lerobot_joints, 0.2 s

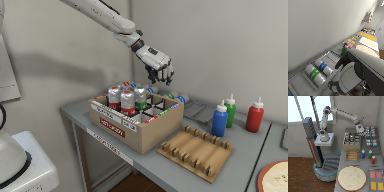R joints -3 14 102 -59 52 95, 715 -64 1040, 32 11 -94, 32 -95 -1, 32, tips 21 29 177, 22 104 178, 9 62 105, -14 57 94, -30 55 85. Torso joints 502. Base. Camera 96 -541 1263, 67 64 -36, 69 -73 -1
{"j1.pos": -2.8, "j2.pos": 14.3, "j3.pos": 101.7, "j4.pos": -59.0, "j5.pos": 52.0, "j6.pos": 94.6, "grip.pos": 24, "thumb_x.pos": 21.4, "thumb_y.pos": 29.3, "thumb_z.pos": 176.7, "index_x.pos": 21.7, "index_y.pos": 103.5, "index_z.pos": 178.2, "middle_x.pos": 9.1, "middle_y.pos": 61.9, "middle_z.pos": 105.2, "ring_x.pos": -13.7, "ring_y.pos": 57.1, "ring_z.pos": 93.6, "little_x.pos": -30.2, "little_y.pos": 55.2, "little_z.pos": 84.7, "t1.pos": 501.9, "forward.pos": 0.0, "left.pos": 0.0, "turn_left.pos": 0.0}

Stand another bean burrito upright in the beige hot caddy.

{"j1.pos": -5.2, "j2.pos": 25.1, "j3.pos": 89.5, "j4.pos": -61.5, "j5.pos": 60.2, "j6.pos": 96.7, "grip.pos": 24, "thumb_x.pos": 21.5, "thumb_y.pos": 29.6, "thumb_z.pos": 176.6, "index_x.pos": 21.2, "index_y.pos": 102.9, "index_z.pos": 178.1, "middle_x.pos": 9.1, "middle_y.pos": 61.9, "middle_z.pos": 105.3, "ring_x.pos": -13.8, "ring_y.pos": 57.4, "ring_z.pos": 93.1, "little_x.pos": -30.4, "little_y.pos": 55.2, "little_z.pos": 84.3, "t1.pos": 501.8, "forward.pos": -0.1, "left.pos": -0.1, "turn_left.pos": 0.0}
